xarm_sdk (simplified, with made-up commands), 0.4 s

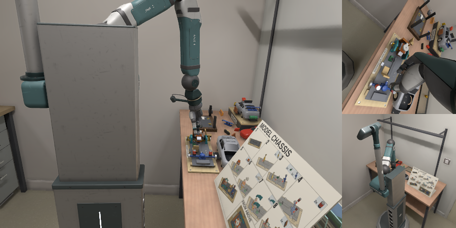R 213 -357 128, -45 -6 -89, 83 -40 -40, 21, tips 15 22 125, 15 72 125, 6 43 74. Base. Camera -754 -174 539, 95 -6 -32, -5 -100 3
arm.set_servo_cartesian([212.8, -357.2, 127.6, -155.9, 13.2, 70.2])
arm.set_gripper_position(184)
arm.move_thumb(14.9, 21.6, 124.6)
arm.move_index(15.4, 71.7, 125.0)
arm.move_middle(6.4, 43.1, 74.4)
base.move(0.0, 0.0, 0.0)

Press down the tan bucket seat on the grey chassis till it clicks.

arm.set_servo_cartesian([214.6, -356.5, 113.9, -169.9, 14.3, 50.1])
arm.set_gripper_position(180)
arm.move_thumb(15.0, 21.6, 124.7)
arm.move_index(15.3, 71.6, 124.9)
arm.move_middle(6.4, 43.1, 74.0)
